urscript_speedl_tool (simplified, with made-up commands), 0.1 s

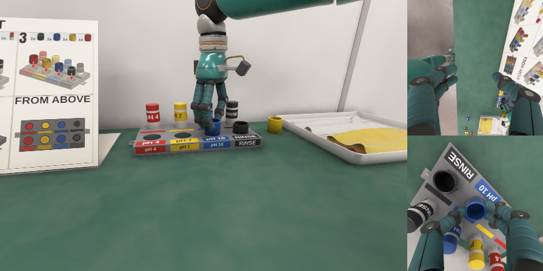R 21 123 441, 1 100 0, -55 1 -84, 30, tips 0 -24 145, 12 24 147, -12 23 146. L -299 -152 117, -1 100 0, -20 0 98, 64, tips 0 41 145, 12 -40 147, -12 -40 147. Base. Head -12 20. Camera 1000, 0 34 94, 100 0 0

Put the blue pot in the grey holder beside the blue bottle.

right: speedl(in_tool([0.000, 0.001, 0.025, 0.00, 0.00, 0.00]), a=5)
right: rq_move(224)
right: set_thumb([0.000, 0.000, 0.000])
right: set_index([0.000, 0.000, 0.000])
right: set_middle([0.000, 0.000, 0.000])
left: speedl(in_tool([0.000, 0.000, 0.000, 0.00, 0.00, 0.00]), a=5)
left: rq_move(124)
left: set_thumb([0.000, 0.000, 0.000])
left: set_index([0.000, 0.000, 0.000])
left: set_middle([0.000, 0.000, 0.000])
set_base([0.000, 0.000, 0.00])
set_head([0.00, 0.00])
